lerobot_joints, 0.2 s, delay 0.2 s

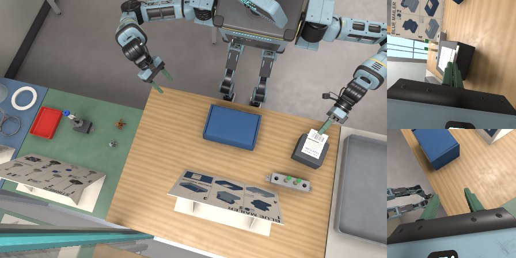R joints 103 76 -55 110 -64 80 -35, 469 -315 187, 20 58 -79, 94 -33 0, 60. L joints 122 103 -104 130 -102 22 -77, 470 389 95, 79 -38 -48, -49 9 -87, 0. Torso joints 395. Base. Camera 1000 63 1337, -30 -16 -94, -29 95 -7
{"right_j1.pos": 103.5, "right_j2.pos": 75.8, "right_j3.pos": -54.7, "right_j4.pos": 109.7, "right_j5.pos": -63.7, "right_j6.pos": 80.1, "right_j7.pos": -34.7, "right_grip.pos": 55, "left_j1.pos": 122.2, "left_j2.pos": 102.5, "left_j3.pos": -103.9, "left_j4.pos": 129.8, "left_j5.pos": -102.3, "left_j6.pos": 22.3, "left_j7.pos": -76.6, "left_grip.pos": 0, "t1.pos": 394.7, "forward.pos": 0.0, "left.pos": 0.0, "turn_left.pos": 0.0}

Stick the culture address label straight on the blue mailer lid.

{"right_j1.pos": 103.5, "right_j2.pos": 75.8, "right_j3.pos": -54.7, "right_j4.pos": 109.7, "right_j5.pos": -63.7, "right_j6.pos": 80.1, "right_j7.pos": -34.7, "right_grip.pos": 55, "left_j1.pos": 124.0, "left_j2.pos": 101.1, "left_j3.pos": -97.8, "left_j4.pos": 129.2, "left_j5.pos": -96.9, "left_j6.pos": 28.8, "left_j7.pos": -76.9, "left_grip.pos": 0, "t1.pos": 394.7, "forward.pos": 0.0, "left.pos": 0.0, "turn_left.pos": 0.0}
